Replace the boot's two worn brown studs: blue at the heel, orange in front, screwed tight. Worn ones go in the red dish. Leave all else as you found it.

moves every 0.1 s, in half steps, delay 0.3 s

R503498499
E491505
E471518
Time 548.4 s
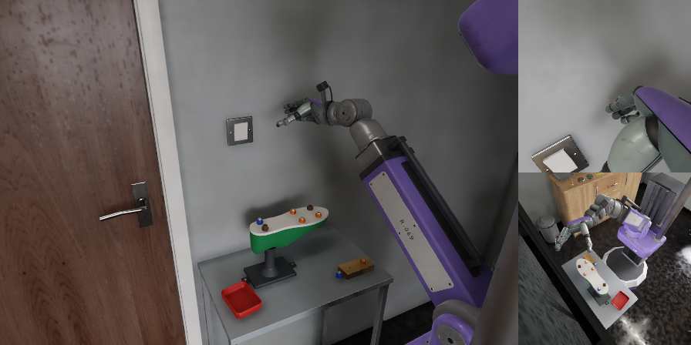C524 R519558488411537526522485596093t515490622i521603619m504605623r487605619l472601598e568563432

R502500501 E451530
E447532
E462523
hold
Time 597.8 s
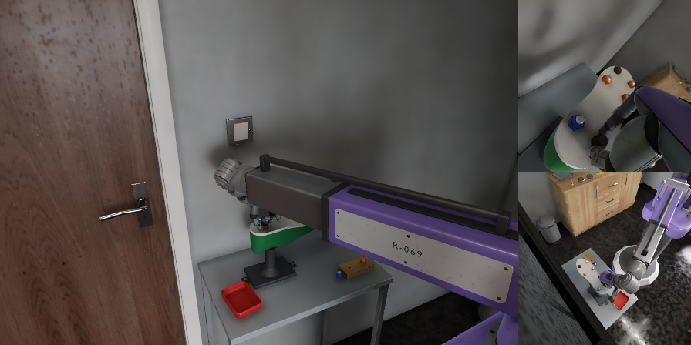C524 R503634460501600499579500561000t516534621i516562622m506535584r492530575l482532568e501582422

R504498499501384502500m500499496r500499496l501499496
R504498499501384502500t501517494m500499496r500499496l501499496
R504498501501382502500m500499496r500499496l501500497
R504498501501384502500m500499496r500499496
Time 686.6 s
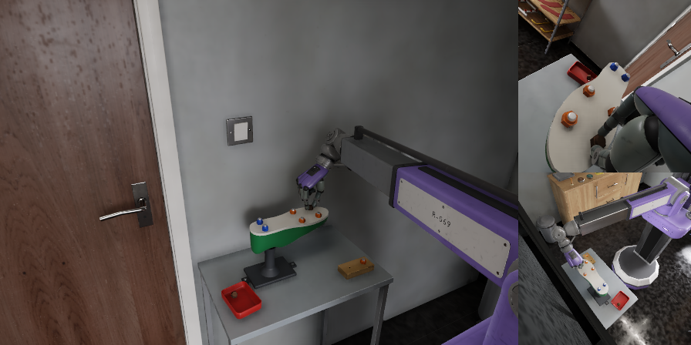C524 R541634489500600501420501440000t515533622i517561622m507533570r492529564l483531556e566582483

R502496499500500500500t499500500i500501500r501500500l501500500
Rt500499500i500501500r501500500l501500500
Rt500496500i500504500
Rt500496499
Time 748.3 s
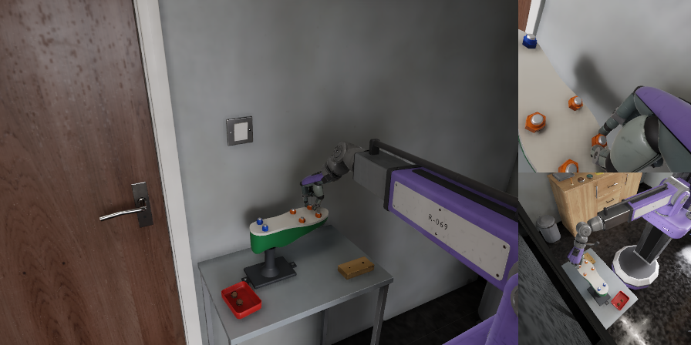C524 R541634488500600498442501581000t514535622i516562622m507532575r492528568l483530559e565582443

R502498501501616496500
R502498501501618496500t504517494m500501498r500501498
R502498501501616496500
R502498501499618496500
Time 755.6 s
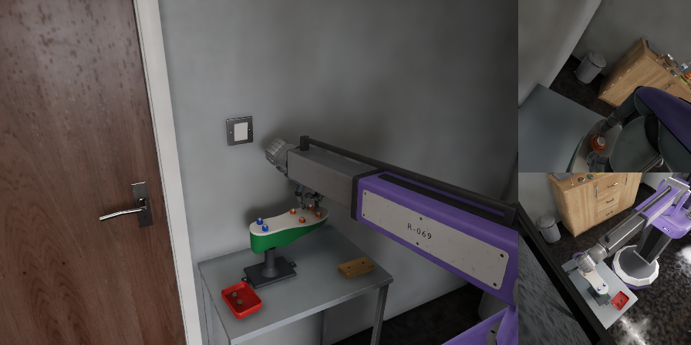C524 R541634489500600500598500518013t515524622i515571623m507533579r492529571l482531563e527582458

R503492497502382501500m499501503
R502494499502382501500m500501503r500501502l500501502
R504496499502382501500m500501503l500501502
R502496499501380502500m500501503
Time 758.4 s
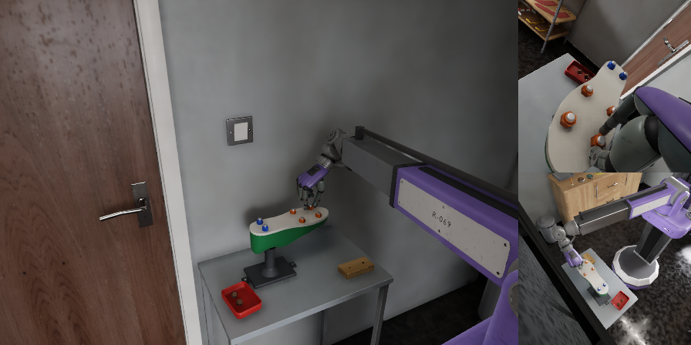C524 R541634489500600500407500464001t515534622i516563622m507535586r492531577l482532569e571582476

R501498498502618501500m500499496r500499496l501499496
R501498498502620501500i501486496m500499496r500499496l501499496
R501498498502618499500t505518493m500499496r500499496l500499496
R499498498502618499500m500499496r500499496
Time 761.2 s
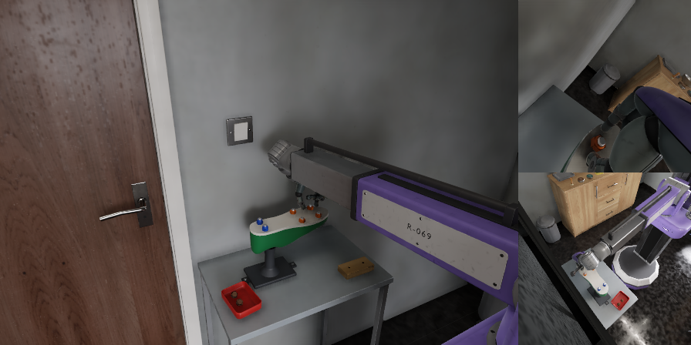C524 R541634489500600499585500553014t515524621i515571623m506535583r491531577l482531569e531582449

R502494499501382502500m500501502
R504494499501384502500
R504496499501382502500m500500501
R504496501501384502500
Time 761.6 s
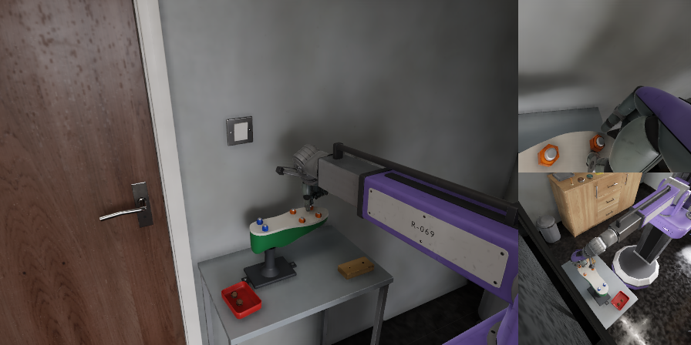C524 R541633488501600498520501598015t515524621i515571623m506536586r491532578l482532570e549581438

R504498501501384504500
R504498501501384504500
R502500501501384504500
R502500501499382504500
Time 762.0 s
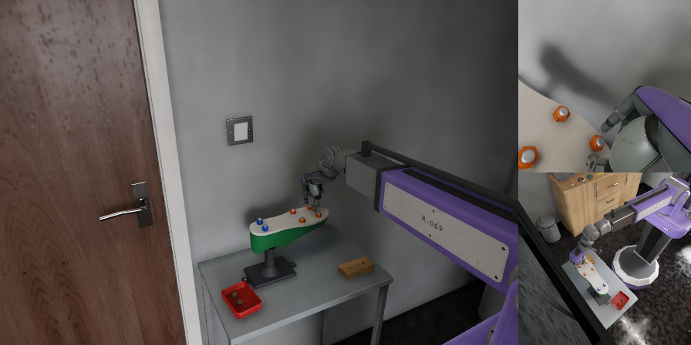C524 R541633488502600499442502582015t515524621i515571623m506536587r491532578l482532570e566581444

R502502501497382503500
R502502501498384501500
R500502500498396501500t500502500
R500500500498426501500t500504500i500498500
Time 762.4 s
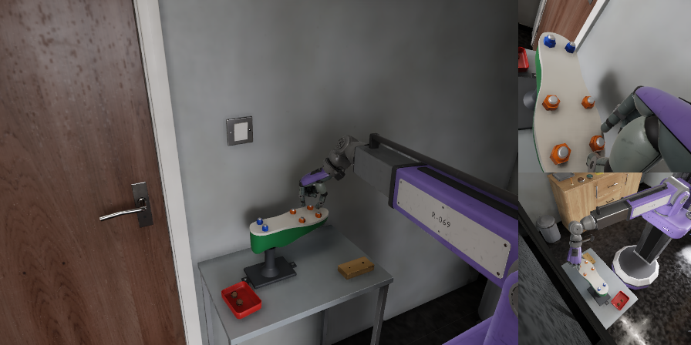C524 R541634488501600501401501515015t515524621i515571623m506536587r491532578l482532570e573581463

R502500499498456501500
R502500499t500503500i500498500
Rt500503500i500498500
Rt500503501i500498500
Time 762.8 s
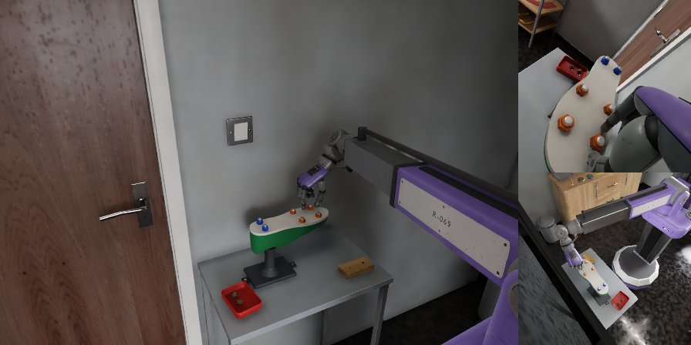C524 R541634489500600501408501461011t515527621i515569623m506536587r491532578l482532570e570582478

Ri500498500
Rt499503500i500498500
Rt499505500i500497500
Rt500505500i501497500
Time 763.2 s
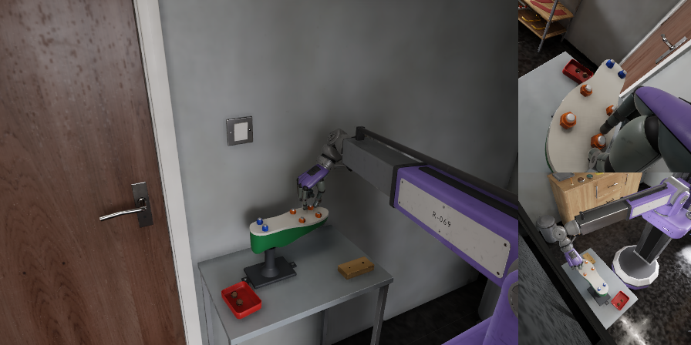C524 R541634489500600500408500460007t516530622i515567623m506536587r491532578l482532570e570582479

Rt500499500i500496499
R501498498500514500500i500495499
R501498498500532500500t500504499i500498500
R501498498500562500500t501511497i501492499m500499498r500499497l501500498
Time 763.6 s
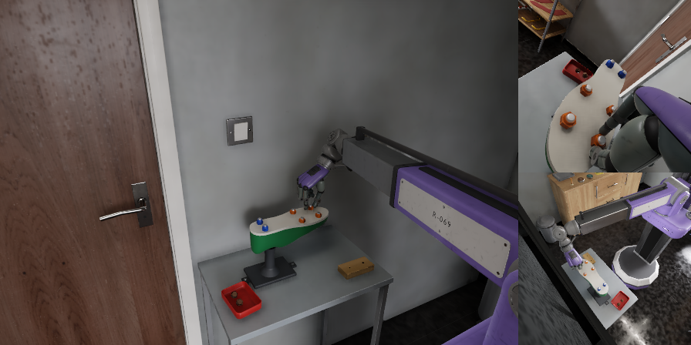C524 R541634489500600500408500460003t515533623i516564622m506536587r491532578l482532570e570582479

R501498498502590501500t502517495i502486497m500498496r500499496l501499496
R501498496502610501500t503517494i503484496m500498496r500499496l502499496
R503496497502618501500t503519493i502484495m500498496r500499496l502499496
R503496497502616501500m500498496r500499496l501499496
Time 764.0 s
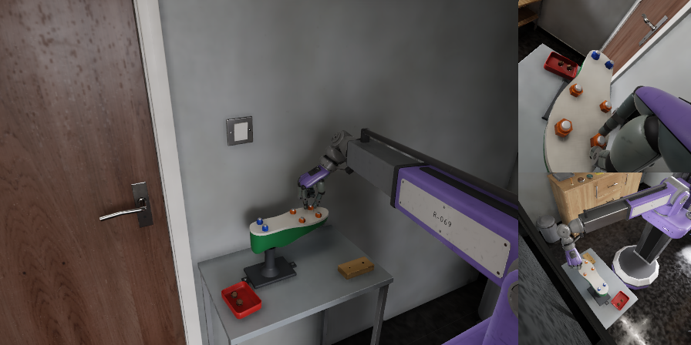C524 R541635489501600499400501498000t514533622i516561622m506535585r492531576l482532568e573582469

R501498496502614501500i502484495m500499496r500499496l501499496
R501498498502616501500t505518493m501499496r500499496l501499496
R501496498502616499500m501499496r500499496l501500497
R501496498502616499500m500499496r500499496l500500497
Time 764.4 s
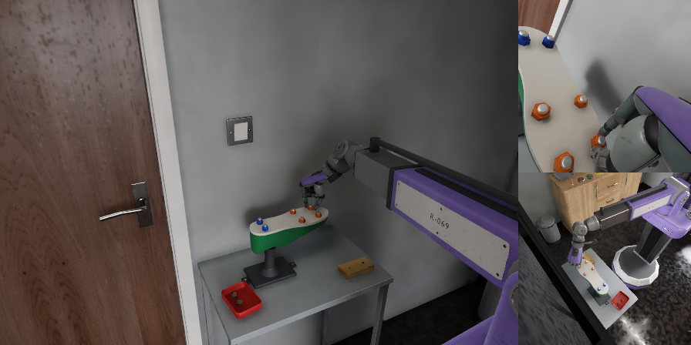C524 R541635489500600498429501571000t513534622i516562622m506533580r492530572l483530563e569582448

R499496498502616499500m500499496r500499496
R500496500503616497500
R500496500503616497500t504517494m500500497r500500496l500501499
R500496500501616496500
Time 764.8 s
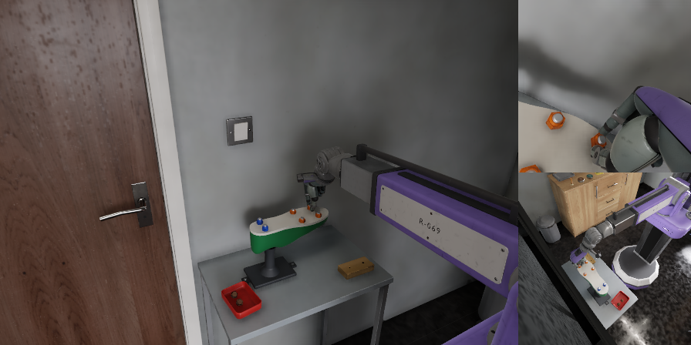C524 R541635488499600498501502600000t514535622i516562622m507532575r492529568l483530559e555582438

R500496500501618498500
R500496500499618498500m500500497r500500497l501500500
R500496500499614498500t503515494i502486496m500500498r500500498
R500494500499580498500t502506498i501494499m500500499r500500499l501500500
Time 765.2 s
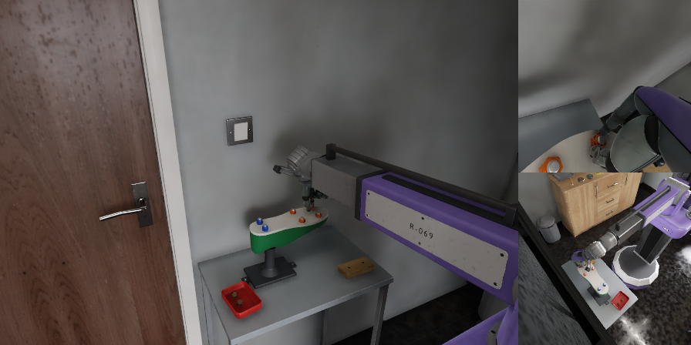C524 R541635488499600500573501569000t514534622i516562622m507532572r492529565l483531557e536582444

R502492501499540498500t501500500i500501500m500500502r500500501l500500501
Rt501499500
Rt501499500
Ri500501500
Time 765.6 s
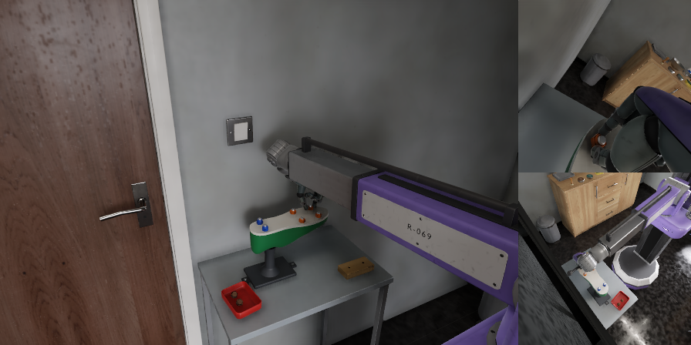C524 R541634488499600500598501519000t514534622i516563622m507532571r492529565l483531557e527582457

Rt500498500i500502500
Rt501493499i500507500m500501503r500500502l500500502
Rt501491499i500508500m500502507r499501506l500500505
Rt500494500m500501505r499501506
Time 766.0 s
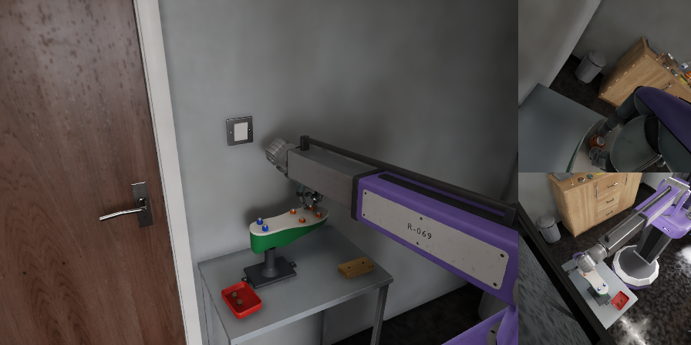C524 R541634489500600500598500518002t514532622i516564622m507532572r492529566l483531557e527582458

R501498498500490500500t500497500i499502500m500500507r500500505l500501509
R501496498500450500500m499501506r500500505l499501506
R502496499500408500500i499499500r500501503l500501504
R503494497502386501500m500501503r500501502l500501502
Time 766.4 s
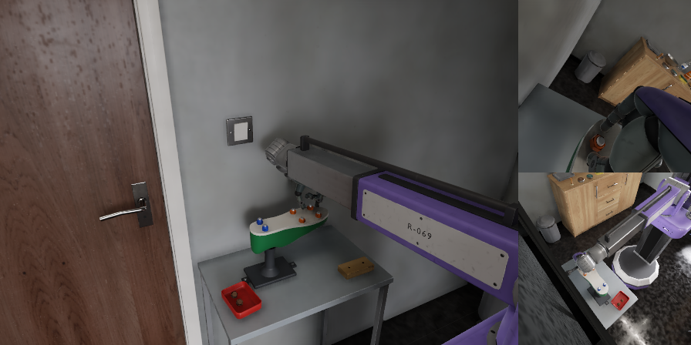C524 R541634489500600500598500520014t515524622i516572622m507533579r492529572l483531563e527582457

R503494497502380501500m500501503r500501502l500501502
R503492497501380502500m500501502r500501502l500501502
R504494499501382502500m500501502l500501502
R504494499501382502500m500502501l500500503
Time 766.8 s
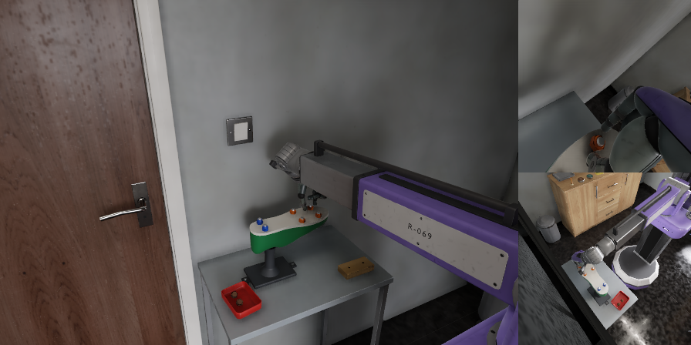C524 R541633489500600499562501579014t515524622i515571623m507534585r492530576l482532568e538581443

R502496499501382502500l500500501
R502496499501380502500l500500501
R504498501501380504500
R503498503501382504500
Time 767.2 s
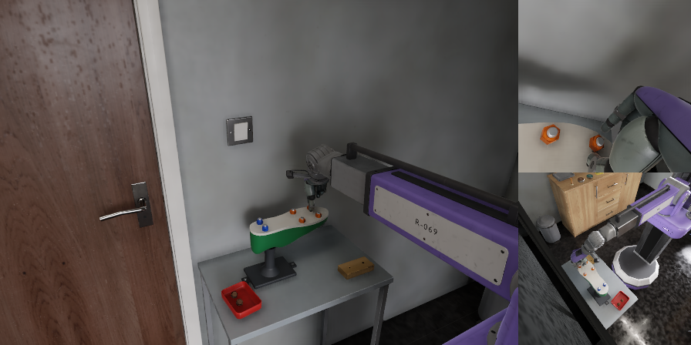C524 R541633488502600498485502599015t515524622i515571623m507536586r492531578l482532570e557580439

R504500501501382504500
R502500501499382504500
R502500501499380504500
R502500501497382503500
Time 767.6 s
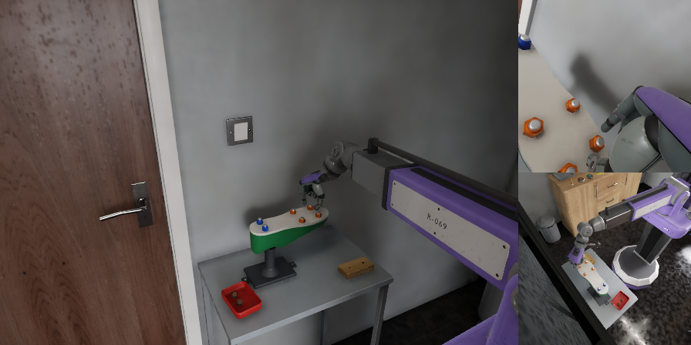C524 R541633488502600500418502557015t515524622i515571622m507537586r492531578l482532570e571581451

R502502501498388501500t500502500i500502500
R502502501498412501500t500504500i500499500
R500502500498442501500t500504500
R501500498498472501500t500504500
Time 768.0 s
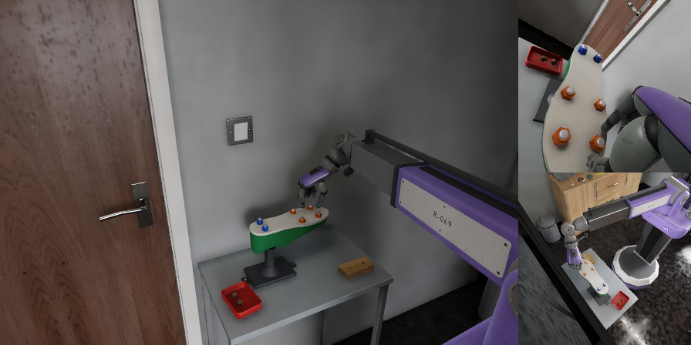C524 R541634488501600501402501480015t515524622i515571623m507537586r492531578l482532570e572582472

Rt500504500
Ri500499500
Rt500503500
R502498499500502500500t500503500
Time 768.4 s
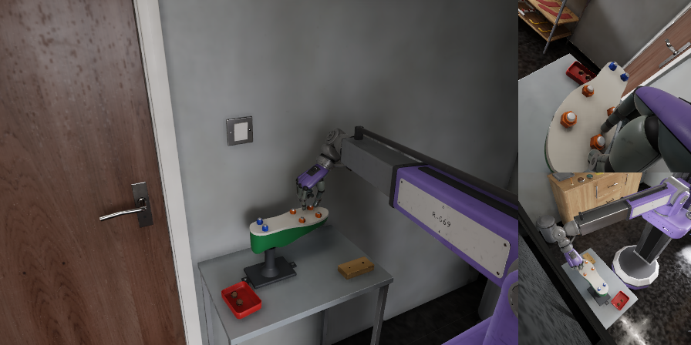C524 R541634489500600500411500455009t515529622i515570623m507537586r492531578l482532570e569582480

Rt500503500i500499500
Rt500499500i500499500
Rt500498500
R501498498500508500500i500499500
R501498498500524500500
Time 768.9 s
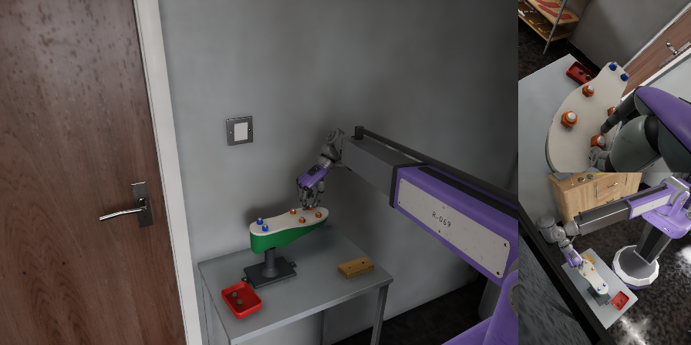C524 R541634489500600500410500455006t515532622i515569623m507537586r492531578l482532570e569583480

R502498499500552500500i500499500
R502498499500584500500i500499500
R503496497500608500500i500499500
R501496496502618501500i500498500
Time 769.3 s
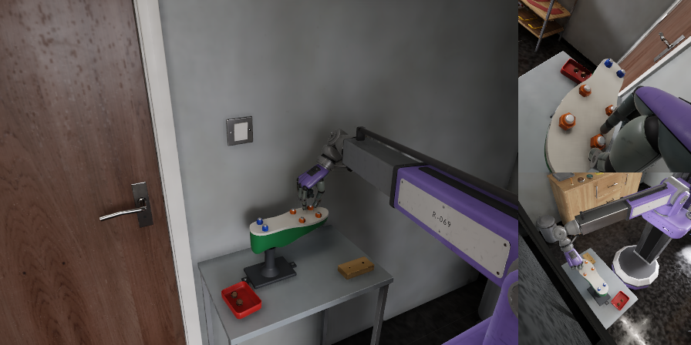C524 R541634489500600500404500471007t515530622i515568623m507537586r492531578l482532570e571583476

R501496498502618501500
R501498498502618499500
R502498499502618499500i500498500
R501496498504618499500i500498500
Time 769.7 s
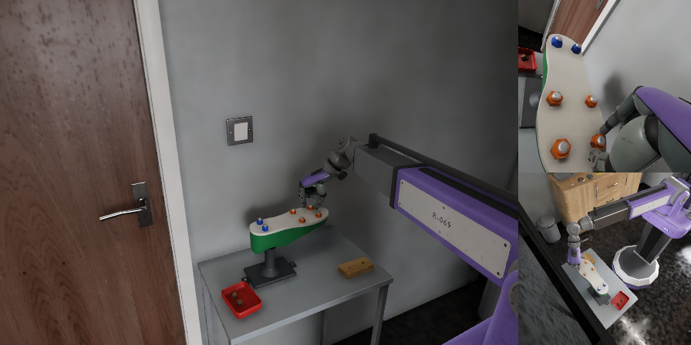C524 R541635489500600499411501547007t515530622i515566623m507537586r492531578l482532570e572582455

R499496498504616499500i500498500
R499496498502616499500t500501500i500499500
R500496500502618499500t501506498i501495499m500499499r500500499l501500500
R502496501503618497500t502512497i502489498m500498496r500499496l501499497
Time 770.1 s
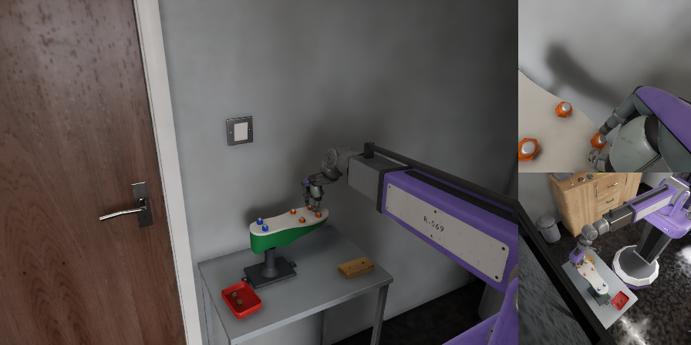C524 R541635488500600498473502596006t515530622i515565623m507537586r492531578l482532570e561582440

R502496501503620497500t502515495i503484496m500498496l501499496
R502496501501620496500i502485496m500498496r500499496l502499496
R502496501499618496500t502514495i502484496m500498496r500499496l502500496
R502496501499618498500t502515495m500499496r500499496l501500496
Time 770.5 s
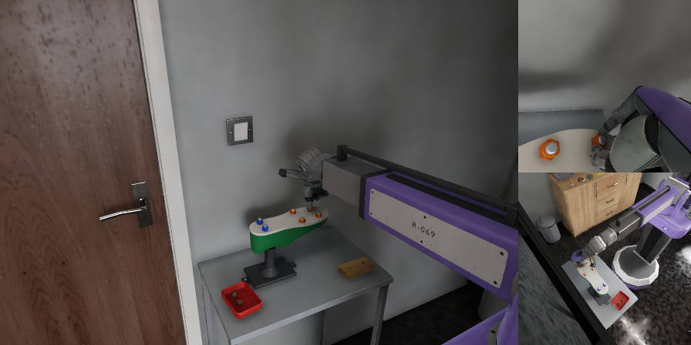C524 R541635488499600499552501586000t515534621i516563622m507535583r492530575l482532567e542582440

R502494501499594498500t501508497i501492498m500500499r500500499l500500499
R501492498499552498500t500501500i500501500m500501503r500501502l499500502
Rt501500500m500501503
Rt501500500i500501500l500500502
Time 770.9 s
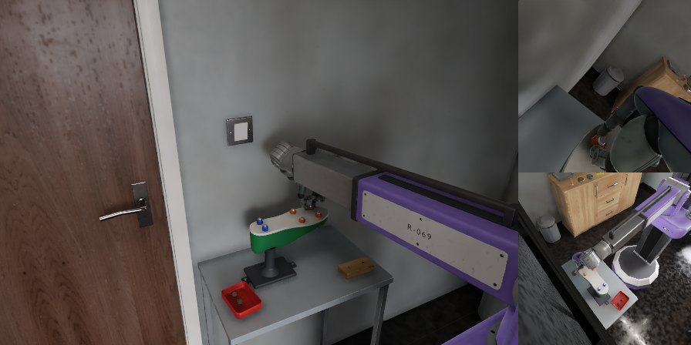C524 R541635489499600500597501526000t514533621i517561622m507534579r492529572l483531563e528582456

Rt501499499i500501500
R502498501i500501500
Rt500495500i500505500l500500501
Rt500493500i499507500m500501502r500500502l500501502
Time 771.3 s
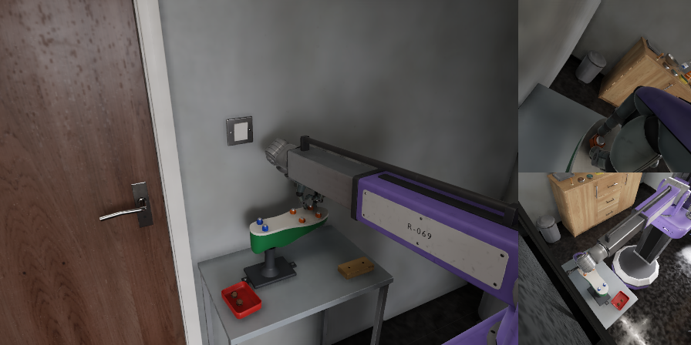C524 R541634488500600500598500518002t515532622i517564623m507534582r492531574l483531565e527582458

Rt500494501m500501503
Rt500496501i499502500m500501504r499501502l500501502
R502496499500482500500i499501500r499501502l500501504
R502496499500440500500m500501502l500501502
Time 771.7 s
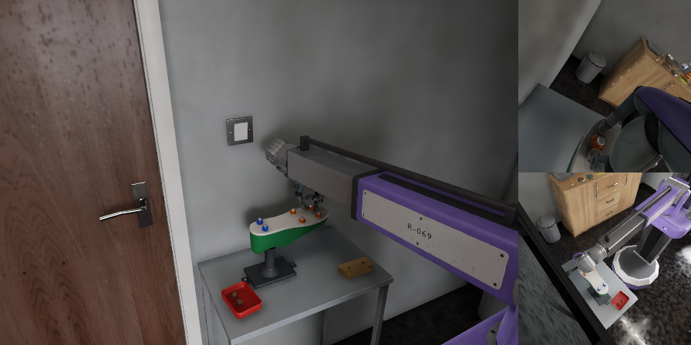C524 R541634489500600500598500518012t515526621i516570623m507535584r492531576l483532567e527582458

R502494499500402500500l500500502
R503494497502386501500
R503494497501380502500
R503494497501380502500l500500501
